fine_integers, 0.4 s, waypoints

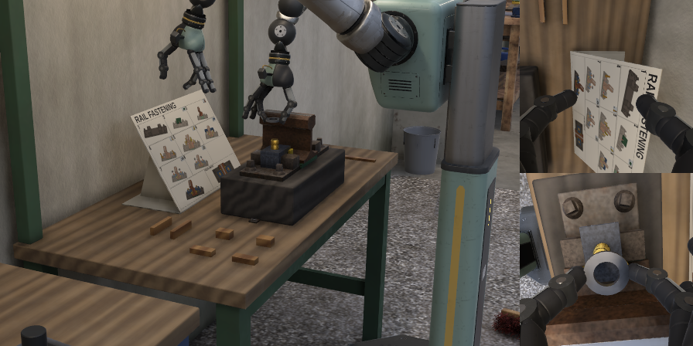R 414 83 261, 0 21 -98, 100 -5 -1, 34, tips 0 -27 145, 23 77 145, 0 25 146, -23 77 145. L 618 261 381, 29 13 -95, 96 -1 29, 54, tips 0 37 145, 23 -102 129, 0 -35 146, -23 -100 131. Base. Camera -433 2006 752, 40 -87 -30, -91 -42 0
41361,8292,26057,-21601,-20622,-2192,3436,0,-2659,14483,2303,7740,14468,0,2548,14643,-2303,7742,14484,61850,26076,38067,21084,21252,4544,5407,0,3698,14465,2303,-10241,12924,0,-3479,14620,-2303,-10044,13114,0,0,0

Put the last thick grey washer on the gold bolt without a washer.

40378,8643,22380,-20976,-21093,-2145,1886,0,-1864,14283,2303,7747,14461,0,1444,14343,-2303,7832,14470,61887,25977,38067,21123,21275,4508,5368,0,3714,14458,2303,-10231,12932,0,-3515,14624,-2303,-10254,12912,3,11,-3
